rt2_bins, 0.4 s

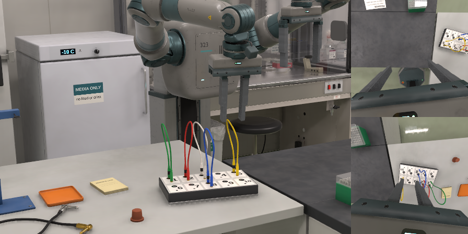R 702 -394 225, -13 5 -99, -37 -93 1, 39. L 601 -41 328, 0 0 -100, 0 -100 0, 128. Camera 1875 -1363 575, -81 54 -22, 56 83 -2

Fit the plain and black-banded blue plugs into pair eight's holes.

1 128 128 128 128 128 128 176 128 128 128 128 128 128 0
